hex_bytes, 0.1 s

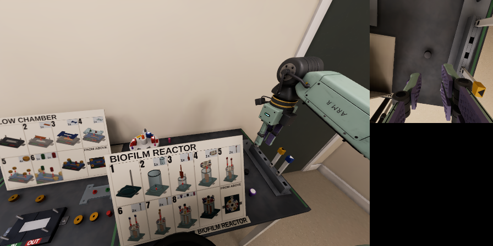R 295 332 343, 0 100 0, 94 0 34, 26. Base. Camera 542, 0 60 80, 100 0 0

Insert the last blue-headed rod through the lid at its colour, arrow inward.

7338EF81480980589DC7B800800800
